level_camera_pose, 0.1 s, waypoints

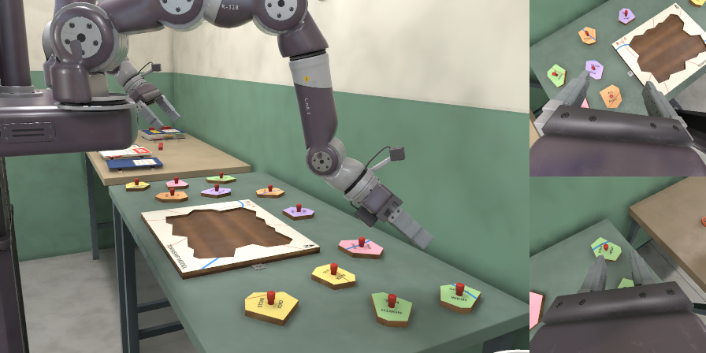R 287 300 759, 77 61 -21, -7 -24 -97, 43. L -289 178 1339, 67 73 -10, -28 13 -95, 94. Base. Camera 431, 1 25 97, 100 -2 0
R572575440577561479493476403043 L428545585567573490472513405094 B500500500

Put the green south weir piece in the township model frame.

R581579441577561481487486402043
